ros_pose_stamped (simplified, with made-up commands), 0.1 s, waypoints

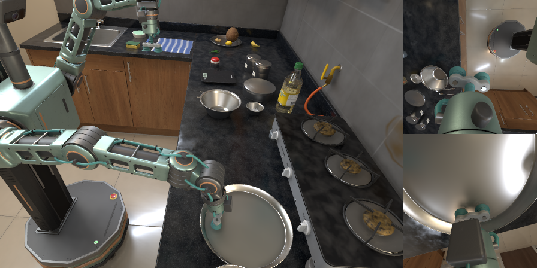R 784 -361 56, 22 -3 -97, -15 -99 -1, 0. L 513 91 384, 7 -12 -99, -96 25 -10, 40. Camera 704 -750 716, 1 76 -64, 100 4 6
right_pose: {position: {x: 0.7841, y: -0.3613, z: 0.0562}, orientation: {x: 0.991, y: -0.077, z: 0.113, w: 0.005}}
right_gripper: {position: 0.0000}
left_pose: {position: {x: 0.5133, y: 0.0907, z: 0.3841}, orientation: {x: 0.608, y: -0.791, z: 0.068, w: 0.009}}
left_gripper: {position: 0.0400}

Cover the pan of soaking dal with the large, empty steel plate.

right_pose: {position: {x: 0.7853, y: -0.3617, z: 0.0573}, orientation: {x: 0.990, y: -0.077, z: 0.114, w: 0.001}}
left_pose: {position: {x: 0.5132, y: 0.0903, z: 0.3838}, orientation: {x: 0.608, y: -0.791, z: 0.068, w: 0.009}}
